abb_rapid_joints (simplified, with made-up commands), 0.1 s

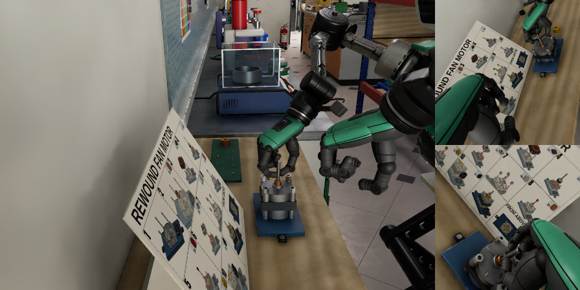R joints 128 37 -114 123 67 -53 77, 467 -1 958, 1 9 -100, 93 37 5, 0, tips 18 35 106, 19 56 108, 6 43 71, -10 41 63, -21 40 57. L joints 118 91 -79 122 113 -77 -10, 402 285 1091, 2 -1 -100, -71 71 -2, 8, tips 18 -30 106, 18 -64 108, 6 -43 74, -10 -40 66, -21 -39 59. Torso joints 210. Base. Camera 573 762 1363, 3 -92 -39, -100 -2 -3
T_ROB_R: MoveAbsJ [128.0,37.0,-114.4,122.9,67.1,-52.7,76.7], v10, fine, tool0;
T_ROB_R: g_MoveTo 0.0;
T_ROB_R: Set_thumb [17.8,35.4,105.8];
T_ROB_R: Set_index [18.8,55.9,107.7];
T_ROB_R: Set_middle [6.4,43.3,70.7];
T_ROB_R: Set_ring [-9.9,41.0,63.3];
T_ROB_R: Set_little [-21.2,39.6,57.0];
T_ROB_L: MoveAbsJ [118.3,91.3,-79.2,122.0,112.9,-77.5,-10.1], v10, fine, tool0;
T_ROB_L: g_MoveTo 8.3;
T_ROB_L: Set_thumb [18.0,-30.3,106.1];
T_ROB_L: Set_index [17.5,-64.0,108.1];
T_ROB_L: Set_middle [6.4,-43.3,73.7];
T_ROB_L: Set_ring [-9.8,-40.1,65.9];
T_ROB_L: Set_little [-21.0,-39.0,59.4];
Set_torso [210.4];
Set_base [0.0,0.0,0.0];

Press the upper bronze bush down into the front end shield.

T_ROB_R: MoveAbsJ [128.0,37.1,-114.4,123.0,67.1,-52.6,76.6], v10, fine, tool0;
T_ROB_R: g_MoveTo 0.1;
T_ROB_R: Set_thumb [17.8,35.5,104.8];
T_ROB_R: Set_index [18.7,56.2,107.7];
T_ROB_R: Set_middle [6.4,43.4,70.1];
T_ROB_R: Set_ring [-9.8,40.9,62.7];
T_ROB_R: Set_little [-20.7,39.7,56.6];
T_ROB_L: g_MoveTo 8.7;
T_ROB_L: Set_thumb [18.4,-30.5,106.0];
T_ROB_L: Set_index [17.4,-64.4,108.0];
T_ROB_L: Set_middle [6.4,-43.4,73.6];
T_ROB_L: Set_ring [-9.9,-40.1,65.8];
T_ROB_L: Set_little [-21.1,-39.1,58.6];
